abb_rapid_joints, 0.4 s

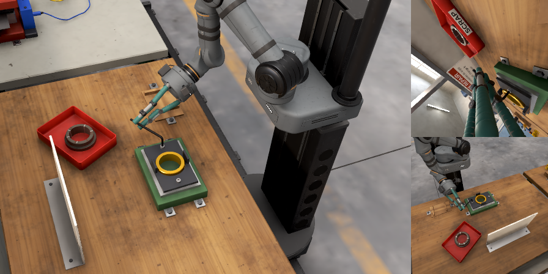R joints -50 114 49 138 81 77 -127, 526 -19 94, 86 26 -44, -38 -24 -89, 12. Torso joints 780. Base. Camera 820 1041 1209, -30 -61 -73, -92 38 6
MoveAbsJ [-50.5,113.8,48.9,138.3,81.3,77.3,-126.6], vmax, fine, tool0;
g_MoveTo 11.9;
Set_torso [780.3];
Set_base [0.0,0.0,0.0];

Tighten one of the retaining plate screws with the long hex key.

MoveAbsJ [-52.5,116.7,47.5,141.5,84.6,77.1,-128.8], vmax, fine, tool0;
g_MoveTo 0.0;
Set_torso [777.6];
